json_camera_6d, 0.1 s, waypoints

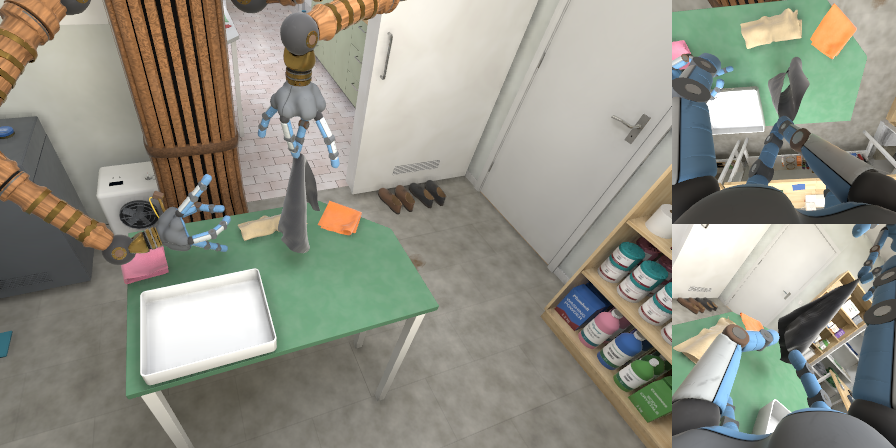R -341 -27 1129, 85 -34 39, 52 63 -58, 28, tips 0 -24 179, 144 0 160, 0 24 179, -146 0 158. L -102 -203 1004, -9 71 70, 49 -58 65, 0, tips 0 -1 179, 116 0 177, -5 -13 184, -115 0 177. Base. Camera 1860, 9 -70 -70
{"right": {"position": [-0.341, -0.027, 1.129], "rotation": [0.049, -0.693, -0.719, 0.517, 0.634, -0.576], "gripper": 0.028, "thumb": [0.000, -0.024, 0.179], "index": [0.144, 0.000, 0.160], "middle": [0.000, 0.024, 0.179], "ring": [-0.146, 0.000, 0.158]}, "left": {"position": [-0.102, -0.203, 1.004], "rotation": [-0.868, -0.398, 0.296, 0.489, -0.580, 0.652], "gripper": 0.000, "thumb": [0.000, -0.001, 0.179], "index": [0.116, 0.000, 0.177], "middle": [-0.005, -0.013, 0.184], "ring": [-0.115, 0.000, 0.177]}, "base": [0.000, 0.000, 0.000]}

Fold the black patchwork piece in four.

{"right": {"position": [-0.343, -0.026, 1.129], "rotation": [0.032, -0.683, -0.729, 0.525, 0.632, -0.569], "gripper": 0.028, "thumb": [0.000, -0.025, 0.178], "index": [0.147, 0.000, 0.156], "middle": [0.000, 0.024, 0.179], "ring": [-0.146, 0.000, 0.158]}, "left": {"position": [-0.142, -0.219, 1.003], "rotation": [-0.866, -0.404, 0.293, 0.489, -0.567, 0.663], "gripper": 0.000, "thumb": [0.000, -0.016, 0.169], "index": [0.115, 0.000, 0.177], "middle": [0.000, 0.021, 0.163], "ring": [-0.115, 0.000, 0.177]}, "base": [0.000, 0.000, 0.000]}
